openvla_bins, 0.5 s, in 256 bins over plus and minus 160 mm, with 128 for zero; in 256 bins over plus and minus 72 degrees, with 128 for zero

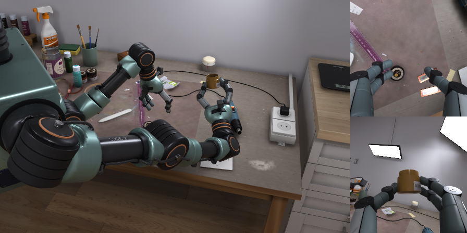R 129 -107 1275, -11 -88 47, 99 -14 -3, 36, tips 0 -27 145, 12 27 147, -12 26 147. L -61 -35 1400, 21 71 67, 85 20 -48, 62, tips 0 40 146, 12 -39 147, -12 -39 147. Camera 1627, 4 -82 -57

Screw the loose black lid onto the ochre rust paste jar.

128 128 128 128 128 128 44 128 128 128 128 128 128 128 128 128 108 149 132 132 123 129 126 128 128 128 128 128 128 128 128 128
